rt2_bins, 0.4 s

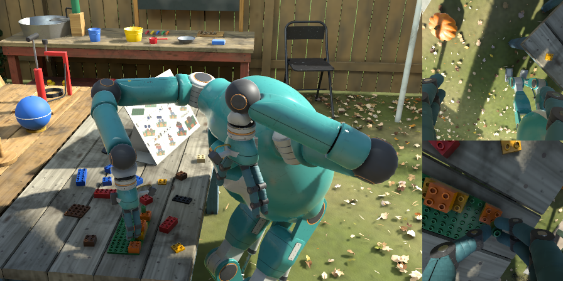R 484 9 70, 2 11 -99, 16 98 11, 3, tips 0 -9 144, 12 10 145, -12 12 146. L 355 339 325, 0 0 -100, 0 -100 0, 126, tips 0 75 145, 12 -74 147, -12 -74 147. Base. Camera 915 1045 887, -51 -75 -43, -83 56 0

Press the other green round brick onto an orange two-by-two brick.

0 131 128 126 128 128 128 255 128 128 128 128 128 128 128 128 128 128 128 128 128 128 128 0 128 128 128 128 128 128 128 128 128 128 128 128
